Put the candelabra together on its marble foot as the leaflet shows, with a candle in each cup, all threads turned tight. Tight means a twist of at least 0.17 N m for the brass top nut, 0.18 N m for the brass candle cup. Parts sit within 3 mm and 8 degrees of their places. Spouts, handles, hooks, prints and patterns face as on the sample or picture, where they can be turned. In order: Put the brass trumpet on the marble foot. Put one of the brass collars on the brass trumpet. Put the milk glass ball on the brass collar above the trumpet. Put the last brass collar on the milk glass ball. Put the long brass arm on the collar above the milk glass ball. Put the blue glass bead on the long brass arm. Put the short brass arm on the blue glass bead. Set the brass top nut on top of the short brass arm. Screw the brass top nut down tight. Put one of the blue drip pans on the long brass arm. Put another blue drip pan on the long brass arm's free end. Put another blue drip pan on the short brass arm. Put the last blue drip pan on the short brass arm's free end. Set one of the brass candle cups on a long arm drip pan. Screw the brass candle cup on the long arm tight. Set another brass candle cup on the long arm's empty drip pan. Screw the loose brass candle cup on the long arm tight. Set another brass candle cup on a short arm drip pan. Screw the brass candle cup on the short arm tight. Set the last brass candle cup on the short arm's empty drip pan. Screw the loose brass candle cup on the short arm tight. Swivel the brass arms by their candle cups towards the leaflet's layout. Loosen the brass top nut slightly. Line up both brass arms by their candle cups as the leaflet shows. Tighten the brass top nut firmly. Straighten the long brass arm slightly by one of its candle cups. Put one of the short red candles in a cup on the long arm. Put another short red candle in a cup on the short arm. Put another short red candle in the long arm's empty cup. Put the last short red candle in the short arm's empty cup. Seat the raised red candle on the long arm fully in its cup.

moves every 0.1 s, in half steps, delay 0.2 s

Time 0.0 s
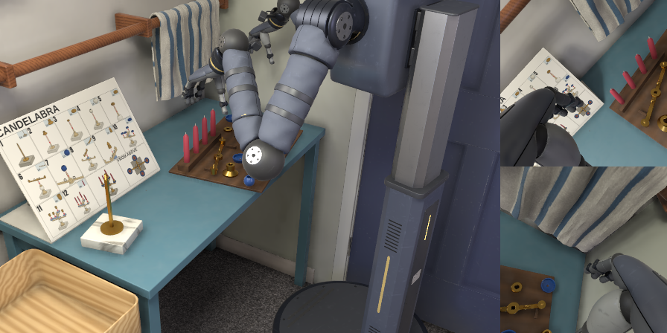C529 R512646705500600500426500567096t515488623i521606624m504606625r487607622l472604602e594642673 L477644593500600500574500433096t515512623i521394624m504394625r487393622l472396602e513643515

hold
R500494500 L500494500
R500482500e500482500 L500482500e500484500
R500472500e502470498 L500474500e502470498
R500474500e502472498 L500476500e504472498
L502488500e502486498
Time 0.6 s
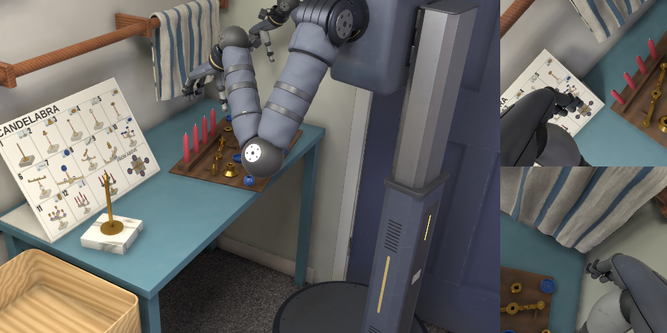C529 R511644705500600500426500567096t515488623i521606624m504606625r487607622l472604602e594641673 L477642593500600500574500433096t515512623i521394624m504394625r487393622l472396602e512641515

Le500498500
L500500500
hold
hold
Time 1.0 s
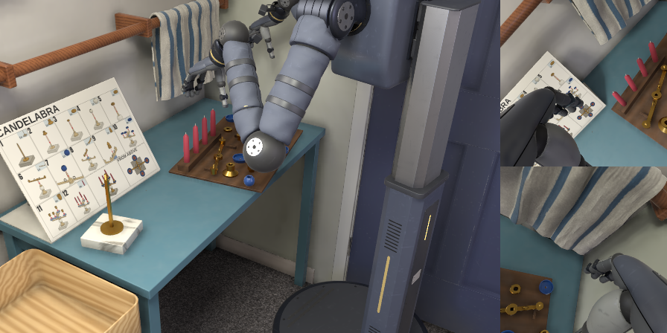C529 R512641705500600500426500567096t515488623i521606624m504606625r487607622l472604602e594637673 L477639593500600500574500433096t515512623i521394624m504394625r487393622l472396602e513638515

hold
B498500504
B494500513
B489500524
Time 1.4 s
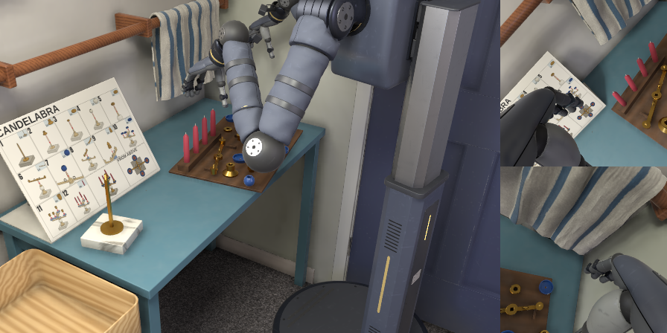C529 R511641705500600500426500567096t515488623i521606624m504606625r487607622l472604602e594637673 L477639593500600500574500433096t515512623i521394624m504394625r487393622l472396602e513638515

B485500533
R502496494 L502498494 B481499542
B477499550
R500498496 L500500496 B473499557
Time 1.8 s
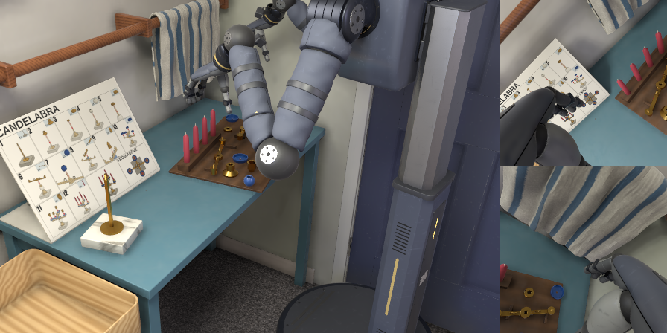C529 R506641694500600500421500561096t515488623i521606624m504606625r487607622l472604602e592637670 L480639581500600500579500439096t515512623i521394624m504394625r487393622l472396602e520638507

R500498498 B470498563
B468498569
B466498572
B464497575
